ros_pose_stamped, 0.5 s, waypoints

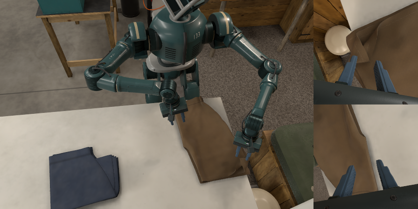R 444 -99 174, 15 21 -97, -2 -98 -22, 43. L 619 180 49, 28 -7 -96, -60 -79 -12, 35. Base. Camera 971 -303 1086, -57 11 -82, 20 98 0
right_pose: {position: {x: 0.4441, y: -0.0987, z: 0.1738}, orientation: {x: -0.991, y: 0.019, z: -0.072, w: 0.110}}
right_gripper: {position: 0.0431}
left_pose: {position: {x: 0.6193, y: 0.1805, z: 0.0494}, orientation: {x: -0.934, y: 0.324, z: -0.146, w: 0.015}}
left_gripper: {position: 0.0354}
base: {forward: 0.0000, left: 0.0000, turn_left: 0.000}

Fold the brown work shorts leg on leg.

left_pose: {position: {x: 0.6199, y: 0.1782, z: 0.0239}, orientation: {x: -0.929, y: 0.339, z: -0.145, w: 0.018}}
base: {forward: 0.0000, left: 0.0001, turn_left: 0.000}
